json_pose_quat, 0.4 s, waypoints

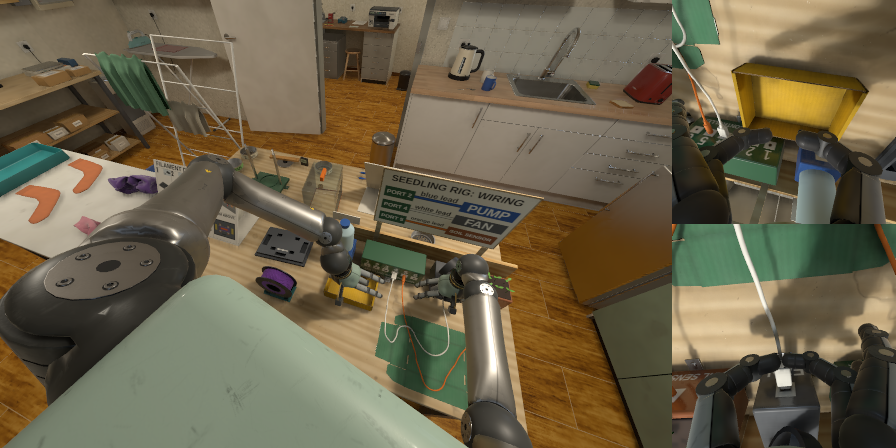R 572 -118 46, 1 0 -100, -23 97 -1, 0, tips 0 -13 129, 23 87 141, 0 5 131, -23 88 140. L 428 174 108, 27 -11 -96, -23 96 -18, 24, tips 0 22 129, 23 -102 129, 0 -20 131, -23 -103 129. Base. Camera 120 42 835, 53 34 -78, 53 -85 0
{"right": {"position": [0.572, -0.118, 0.046], "rotation": [0.004, -0.118, 0.993, -0.003], "gripper": 0.000, "thumb": [0.000, -0.013, 0.129], "index": [0.023, 0.087, 0.141], "middle": [0.000, 0.005, 0.131], "ring": [-0.023, 0.088, 0.140]}, "left": {"position": [0.428, 0.174, 0.108], "rotation": [0.127, -0.126, 0.981, -0.075], "gripper": 0.024, "thumb": [0.000, 0.022, 0.129], "index": [0.023, -0.102, 0.129], "middle": [0.000, -0.020, 0.131], "ring": [-0.023, -0.103, 0.129]}, "base": [0.000, 0.000, 0.000]}

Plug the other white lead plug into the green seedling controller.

{"right": {"position": [0.577, -0.116, 0.047], "rotation": [0.005, -0.118, 0.993, -0.002], "thumb": [0.000, -0.008, 0.127], "index": [0.023, 0.084, 0.142], "middle": [0.000, -0.002, 0.126], "ring": [-0.023, 0.085, 0.142]}, "left": {"index": [0.023, -0.103, 0.129]}}
